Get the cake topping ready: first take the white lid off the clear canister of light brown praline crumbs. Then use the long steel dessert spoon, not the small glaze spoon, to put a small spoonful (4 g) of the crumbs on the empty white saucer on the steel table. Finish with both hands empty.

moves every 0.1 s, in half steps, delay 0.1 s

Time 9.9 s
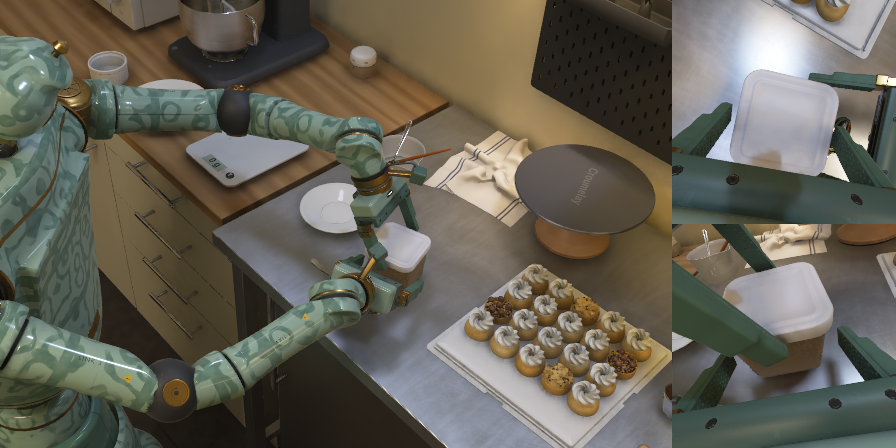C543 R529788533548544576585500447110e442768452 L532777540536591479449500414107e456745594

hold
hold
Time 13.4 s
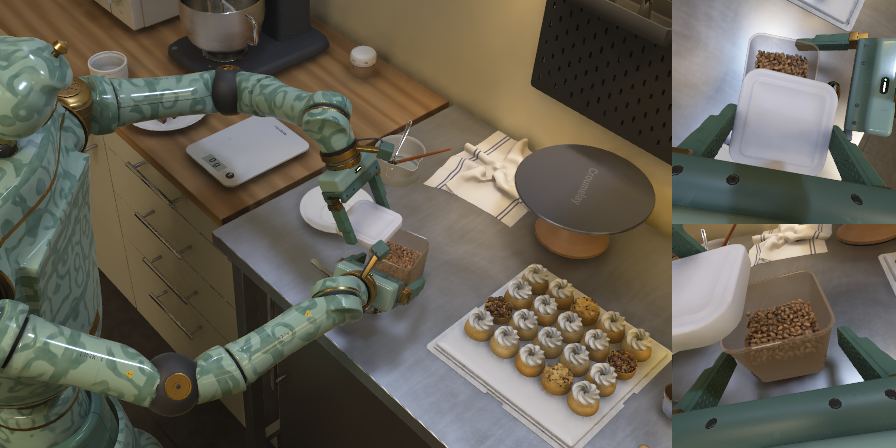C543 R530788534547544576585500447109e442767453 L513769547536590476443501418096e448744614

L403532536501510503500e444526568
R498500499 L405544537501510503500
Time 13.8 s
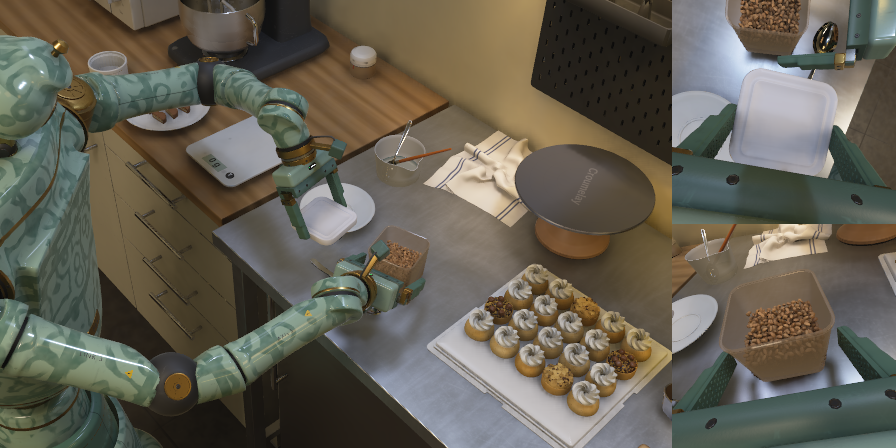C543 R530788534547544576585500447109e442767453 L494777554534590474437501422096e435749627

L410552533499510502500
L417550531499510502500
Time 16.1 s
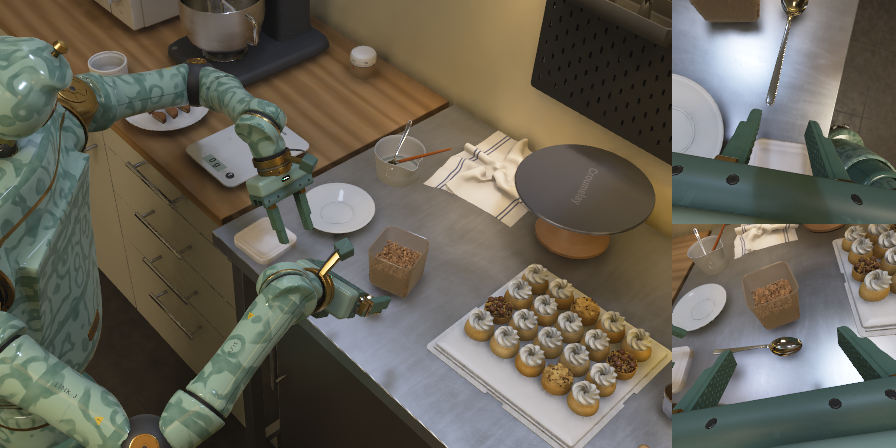C543 R511769506551559562576503435109e438762422 L489781549530589466427499432038e433752628

R442474415477524523500 L578510439497504493500
R442474415477524523500 L557526452498504496500
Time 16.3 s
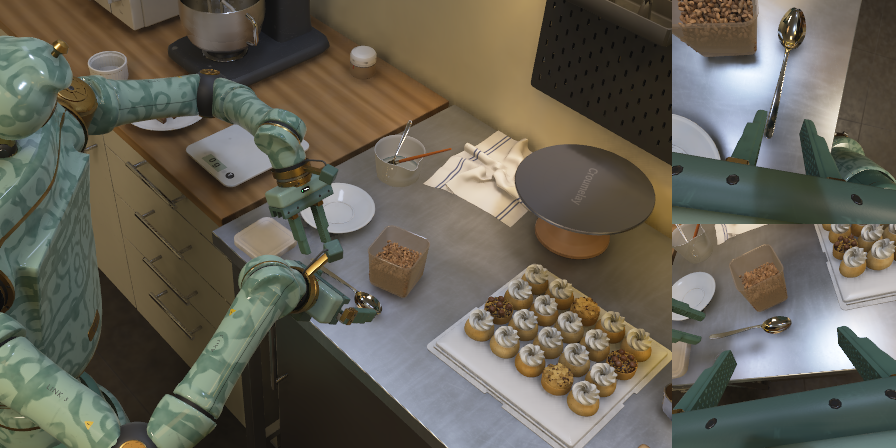C543 R506766497551567553570504428109e437757416 L497782542531588465426499433037e440754621

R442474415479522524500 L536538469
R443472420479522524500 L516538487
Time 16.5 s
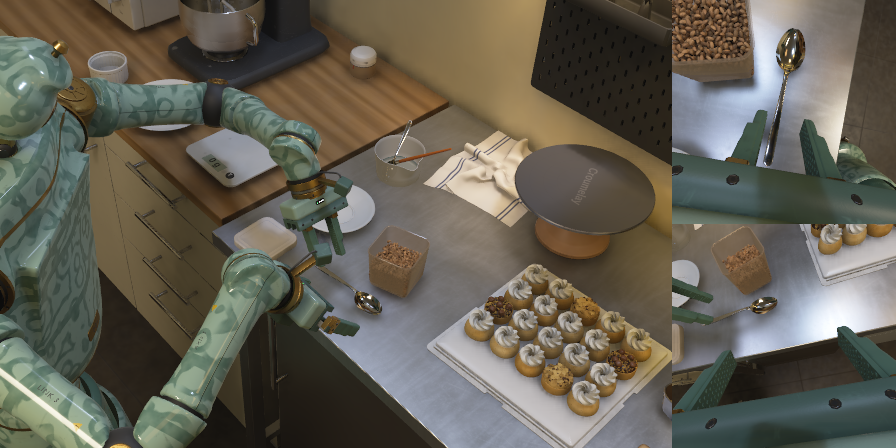C543 R500763488550575543563503422109e435751410 L503785538531588464425499434037e444755615

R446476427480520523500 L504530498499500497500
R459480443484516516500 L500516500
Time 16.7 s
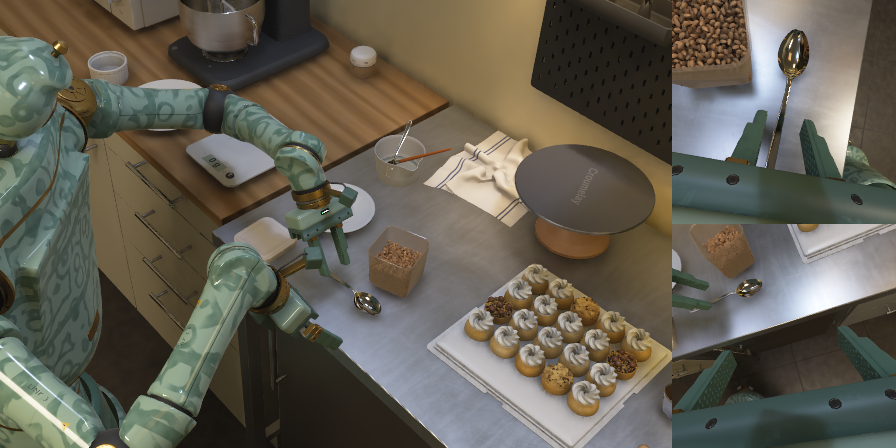C543 R494761480547581534556502417109e433745405 L504789537531588464425500434037e444757612

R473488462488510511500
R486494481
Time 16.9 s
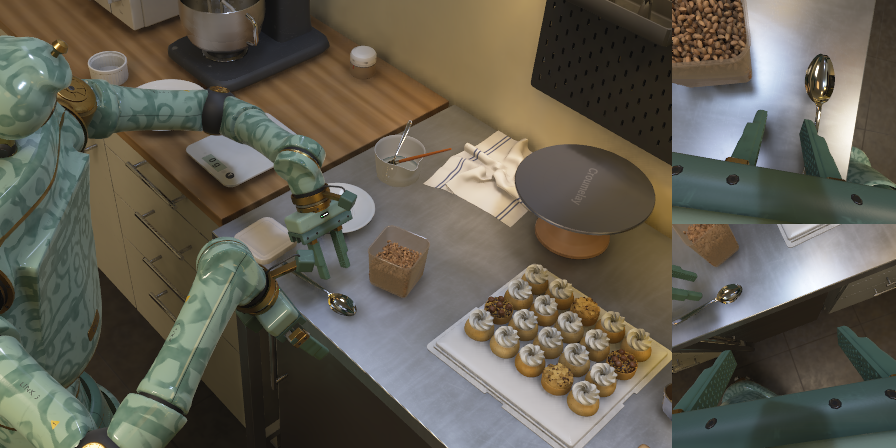C543 R489759474544586527551500414109e431739401 L504790537532588464425500434037e444758612

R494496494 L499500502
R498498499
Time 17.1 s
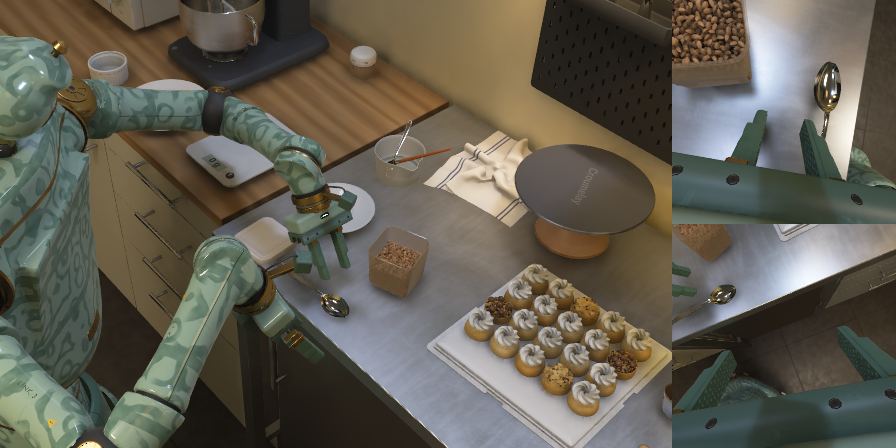C543 R489759473544586526551500414109e431738401 L504790537532588464425500434037e444758613

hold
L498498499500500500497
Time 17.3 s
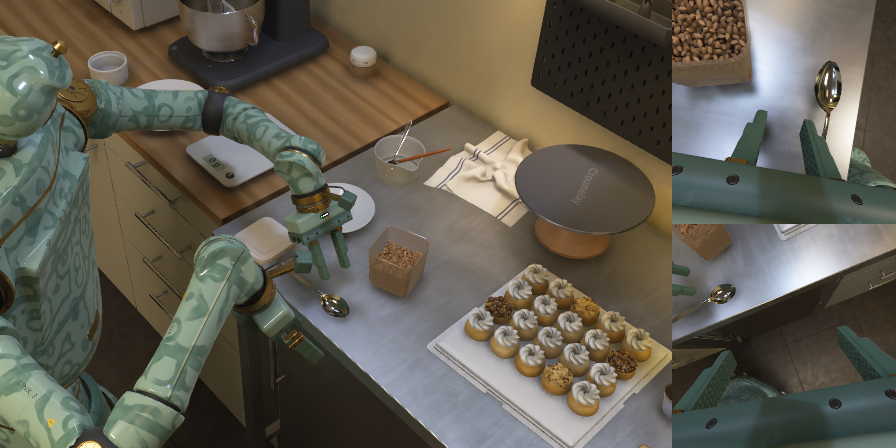C543 R489759473543586526551500414109e431738401 L504790537532588464425500434037e444758613

L491496499501498498497
L481492497503498495500
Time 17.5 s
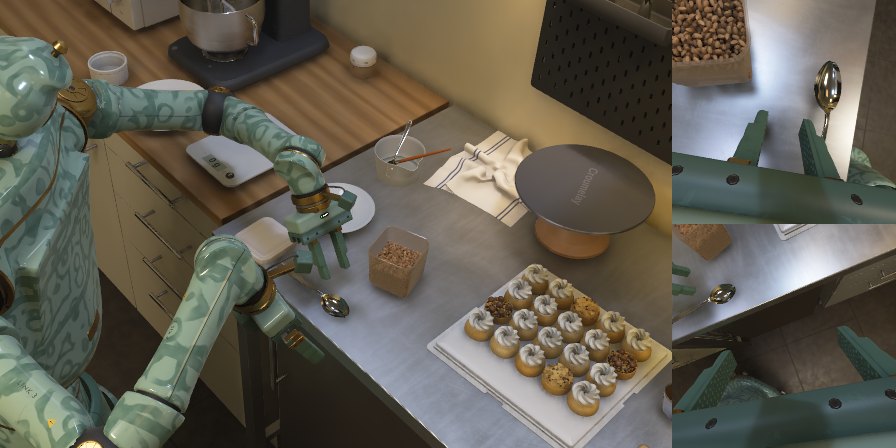C543 R489759473543586526551500414109e431738401 L504790537532588464425500434034e444758613

L466490494506498492500
L454492493508496491497
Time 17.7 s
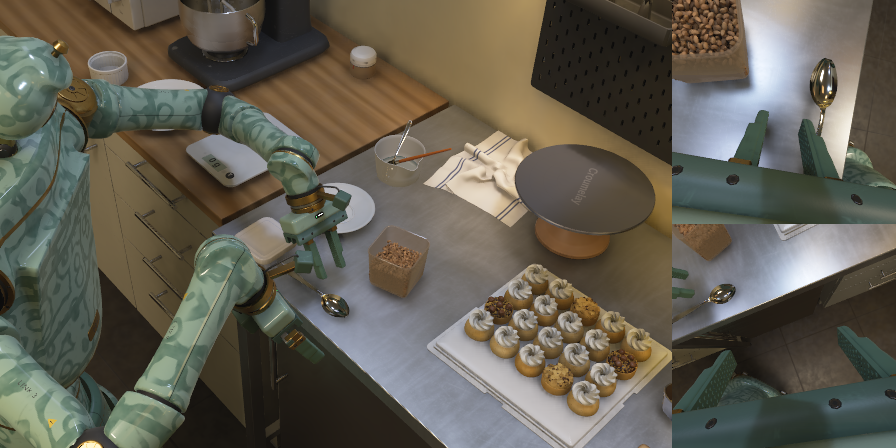C543 R489759473543586526551500414109e431738401 L502790536534587465425503434034e443758613

L450500492508494491500
L454506493508496491500
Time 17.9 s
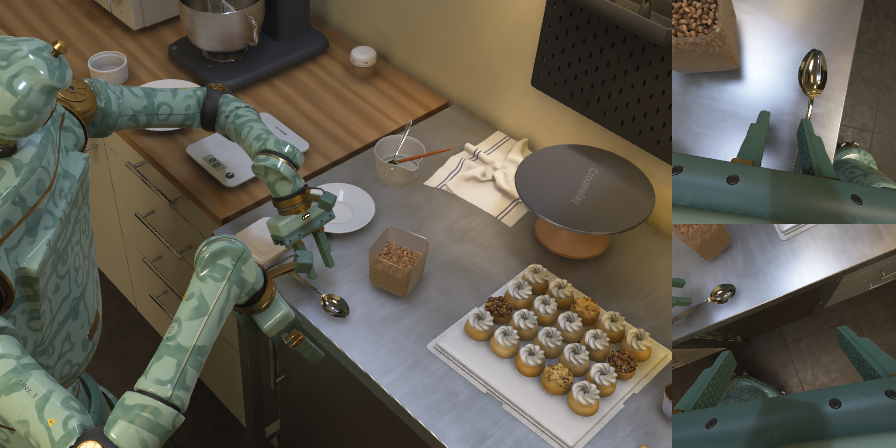C543 R489759473543586526551500414109e431738401 L496789535539587469427509432031e442758615

L463510494507498493500
L476506496505498496500
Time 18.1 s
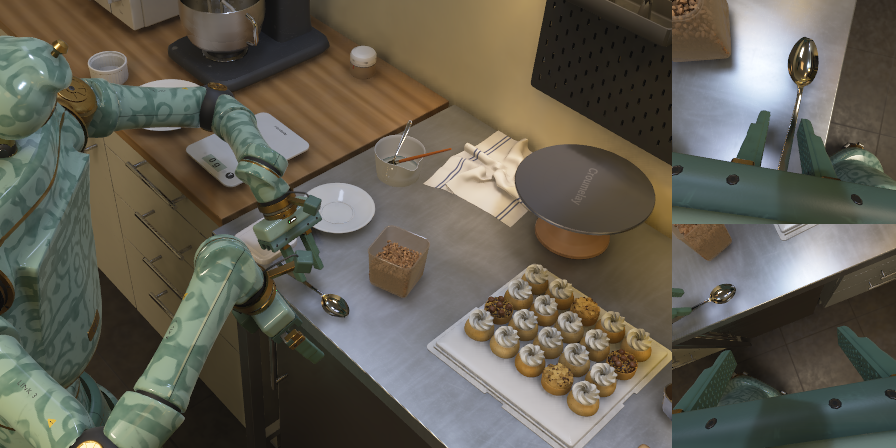C543 R489759473543586526551500414109e431738401 L491790534542587472428513431031e442758615

L487504498
L496500499
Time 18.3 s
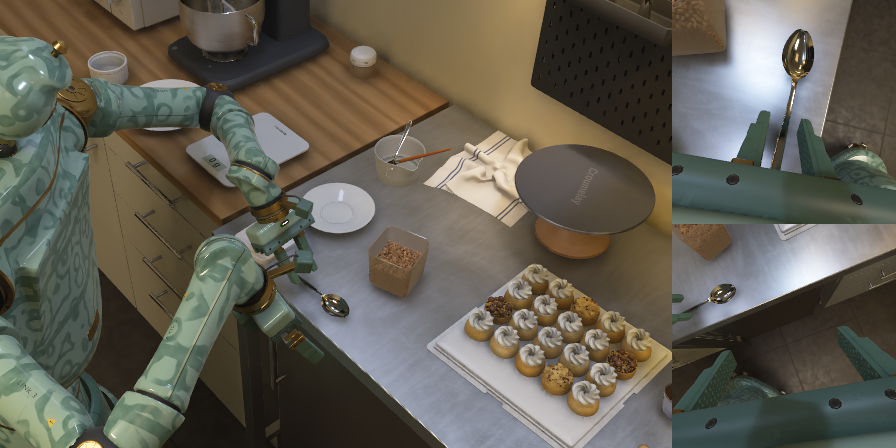C543 R489759473543586526551500414109e431738401 L490791534542586473429514431031e442758615

hold
hold
L498502499499500497495
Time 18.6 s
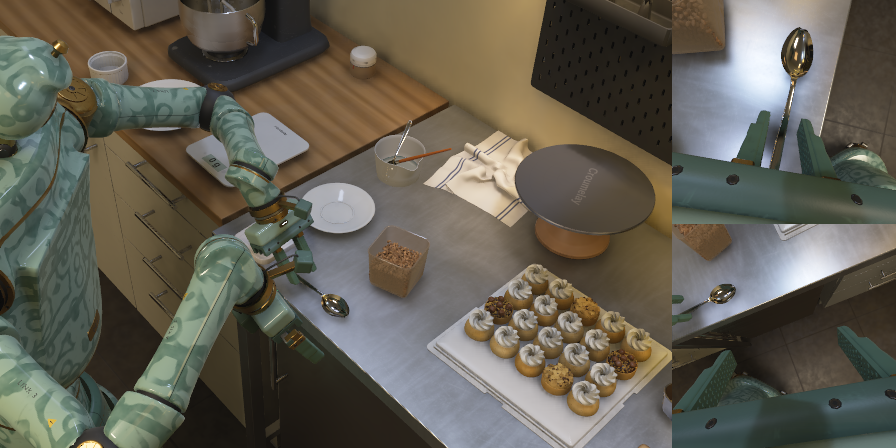C543 R489759473543586526551500414109e431738401 L490791534542587473429514431031e442758615

L498504499498500496500
L497508501495498497495
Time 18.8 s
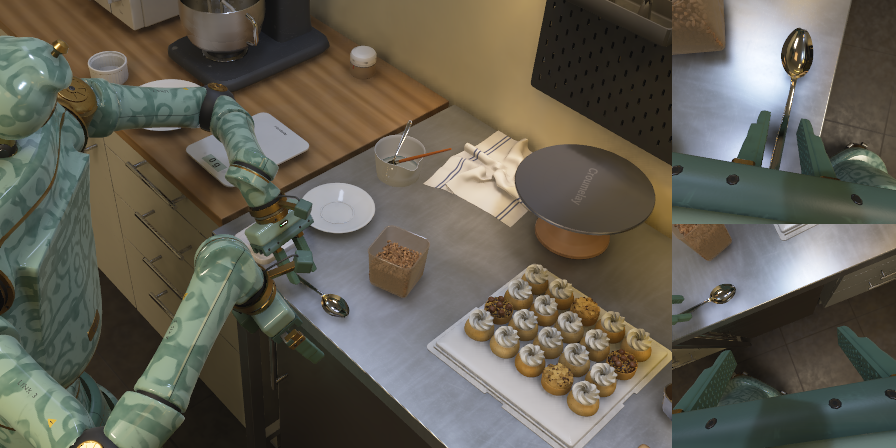C543 R489759473543586526551500414109e431738401 L490791534543586473429514431026e442758615

L497508501495498497500
L497510501498498496500
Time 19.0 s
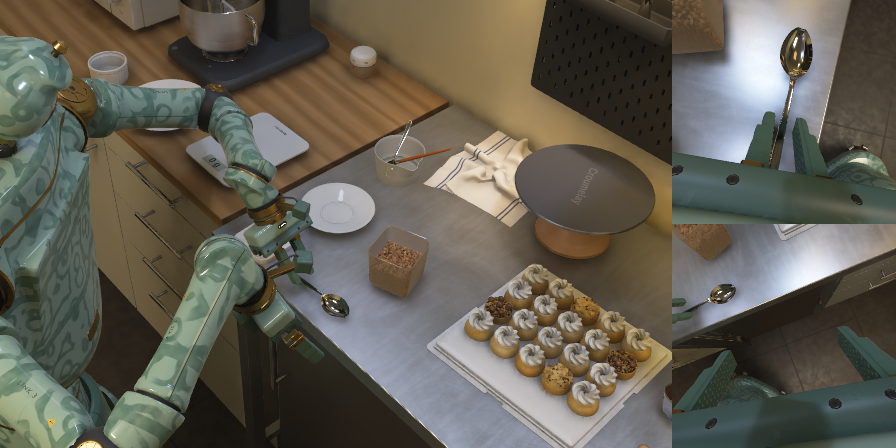C543 R489759473543586526551500414109e431738401 L490792534544585472430514430021e440760616

L500508500498500496500
L498510499
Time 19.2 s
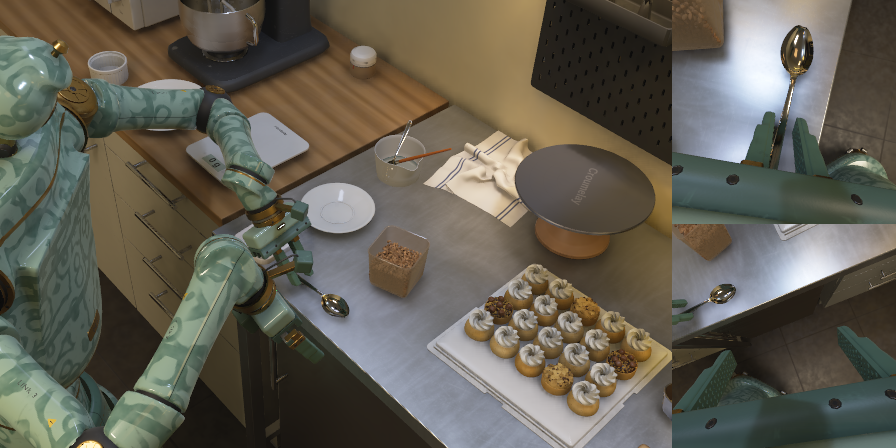C543 R489759473543586526551500414109e431738401 L490793534545584472430514430021e440760616

L498510499
L498510499
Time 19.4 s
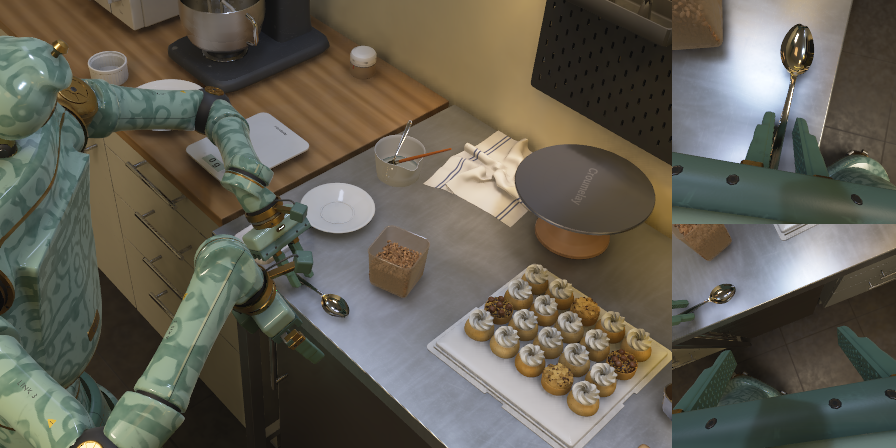C543 R489759473543586526551500414109e431738401 L490794534546584471430514430021e439761617

L500508500
L500498500
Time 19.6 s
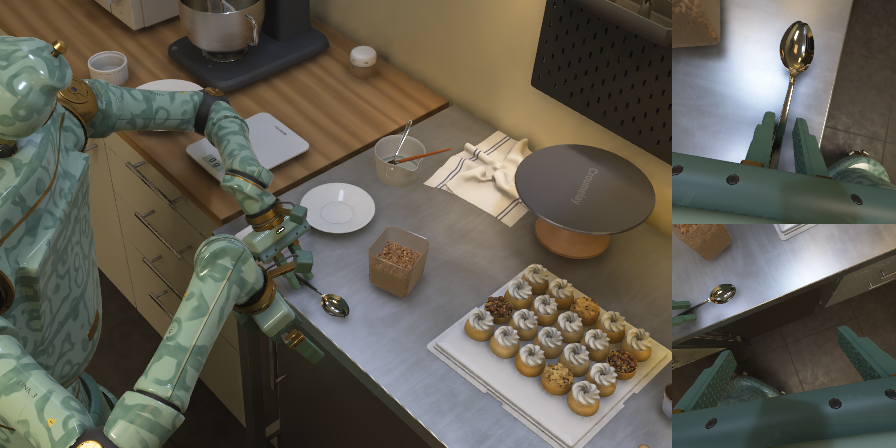C543 R489759473543586526551500414109e431738401 L490795534546584471430514430021e439762616

hold
hold
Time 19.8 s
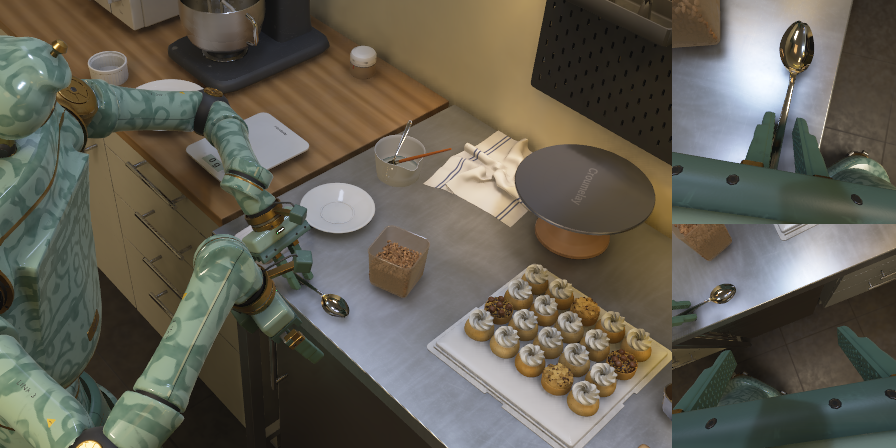C543 R489759473543586526551500414109e431738401 L490795534546584471430514430021e439762616

hold
hold
hold
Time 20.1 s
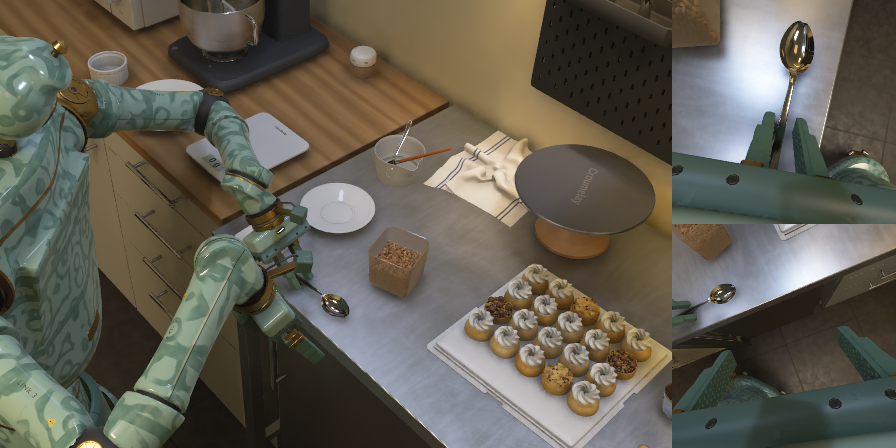C543 R489759473543586526551500414109e431738401 L490795534546584471430514430021e439762616

hold
L499496502500500500479
hold
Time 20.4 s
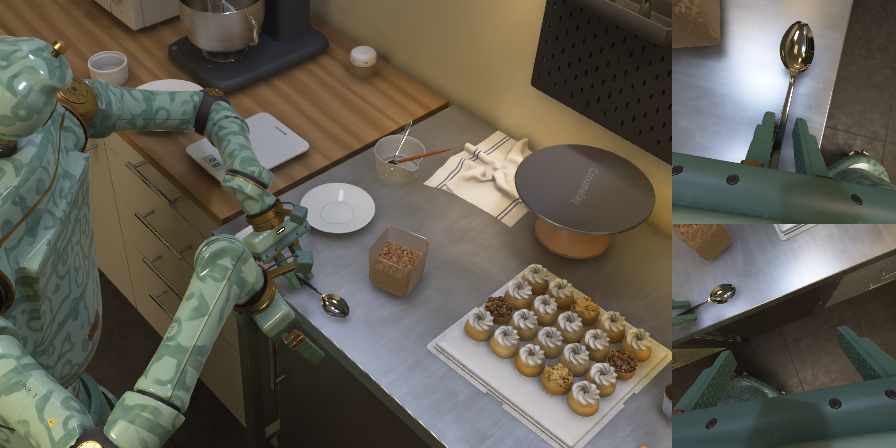C543 R489759473543586526551500414109e431738401 L490795534546584471430514430009e439761617

hold
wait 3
L498490499
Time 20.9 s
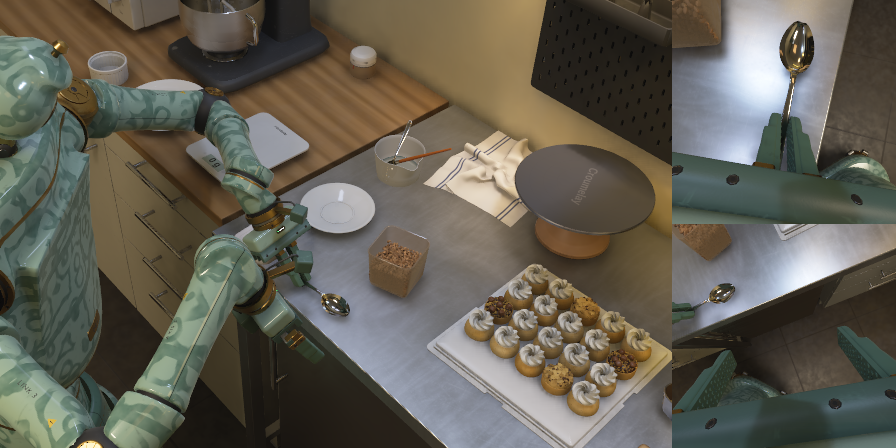C543 R489759473543586526551500414109e431738401 L490795534546584471430514430009e439761617

L500478500
L507458507502502504500
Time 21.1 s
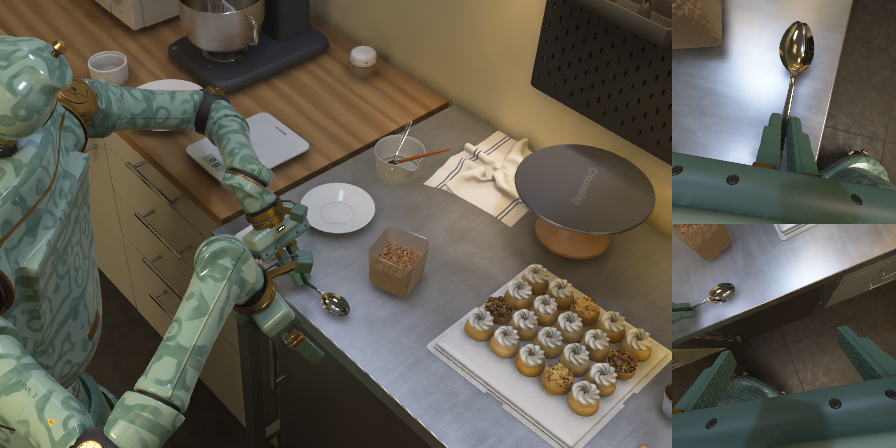C543 R489759473543586526551500414109e431738401 L490793534546584471430514430009e440760617

L518440517506504509500
L533426527512508515500
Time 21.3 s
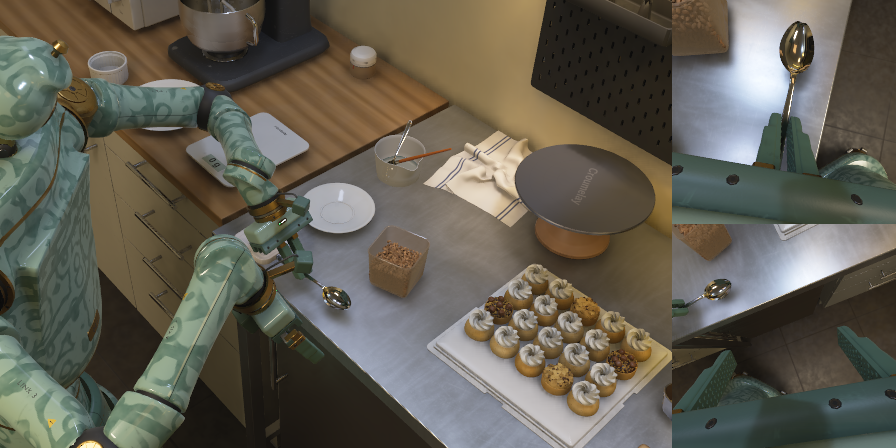C543 R489759473543586526551500414109e431738401 L491787536543586472429513431009e442756617

L541420535515512520500
L547416541516514523500
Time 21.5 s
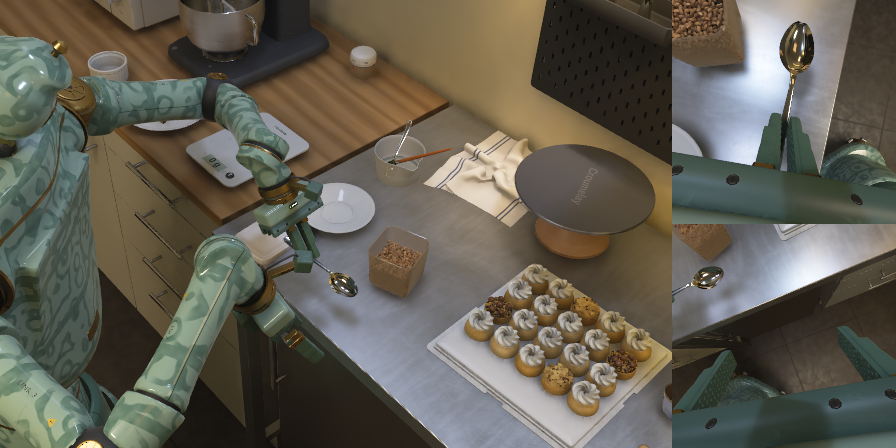C543 R489759473543586526551500414109e431738401 L494781538538589474426512434009e444753616

L549418545516514523500
L551426546518514524500
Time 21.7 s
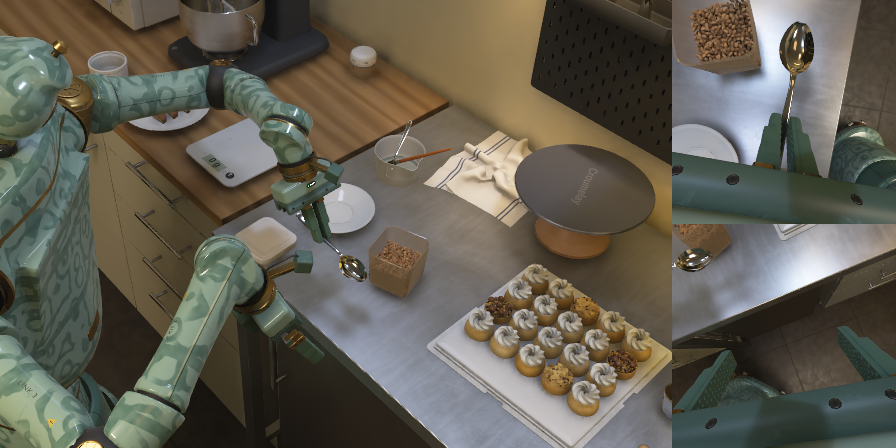C543 R489759473543586525551500414109e431738401 L499772543528593477421509439009e447744615

L552438547519516525500
L553452550519516525500
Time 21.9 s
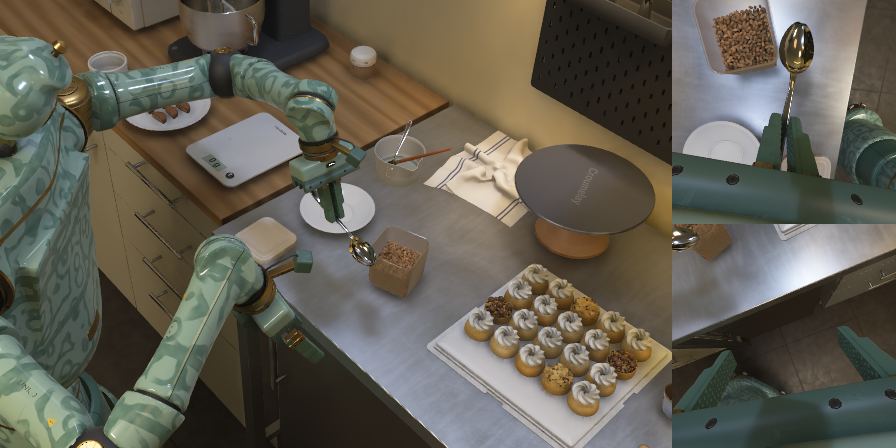C543 R489759473543586525551500414109e431738401 L506763549515597483417504445009e452731609

L555466551519516525500
L555480551519516525500
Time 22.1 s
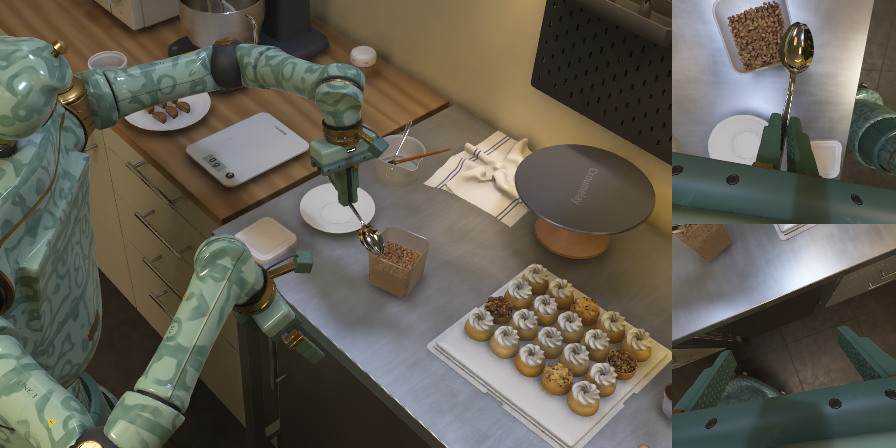C543 R489759473543586525551500414109e431738401 L511759554504599489413498450009e454724603

L551488549519516522500
L539496539516512516500
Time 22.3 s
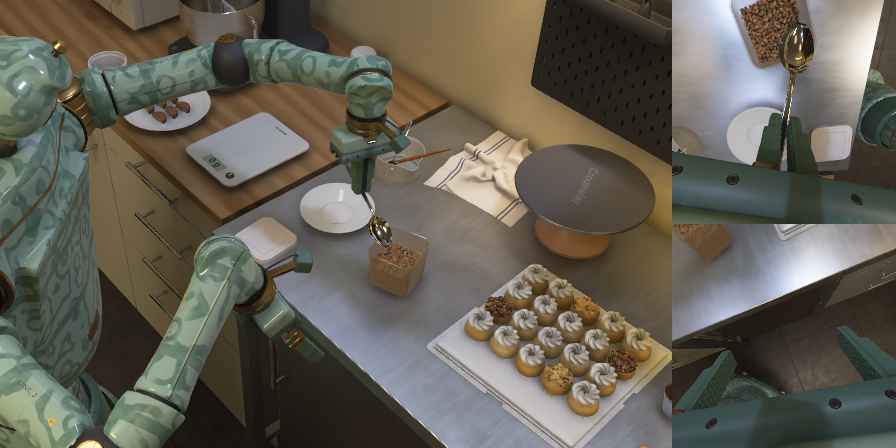C543 R489759473543586525551500414109e431738401 L516758558496600493411494454009e455720599

L524500526510508509500
L511500512
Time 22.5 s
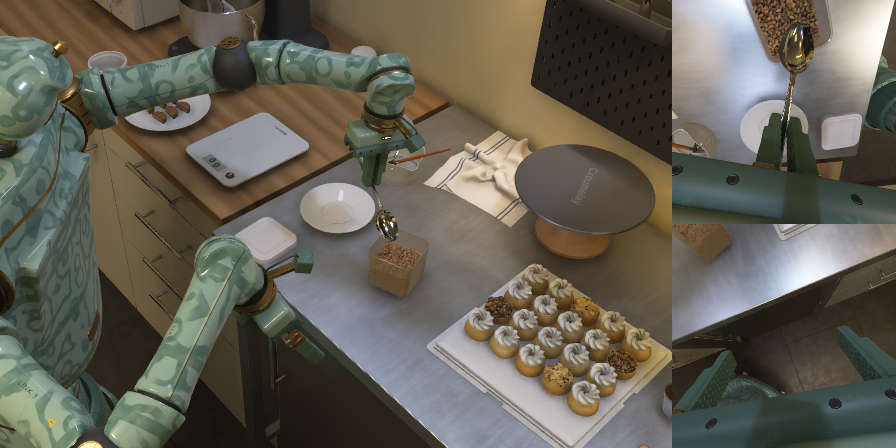C543 R489759473543586525551500414109e431738401 L520758562490599499410490458009e458716587

hold
L499502502
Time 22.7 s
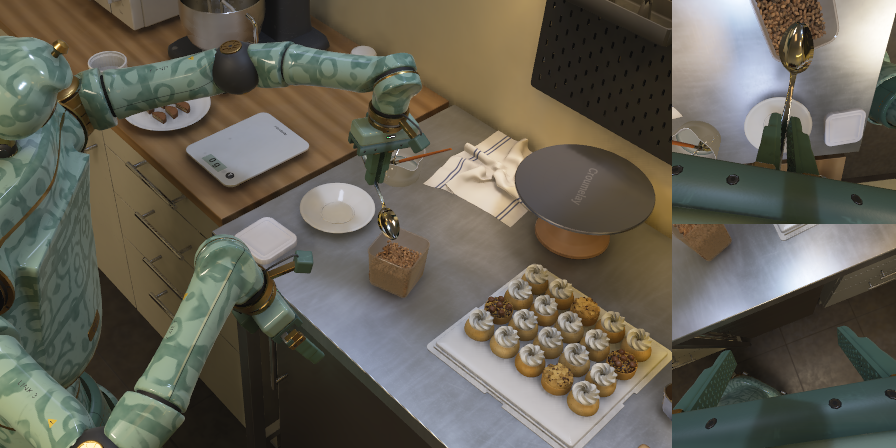C543 R489759473543586526551500414109e431738401 L520758562490599499410491458009e458716586

hold
hold
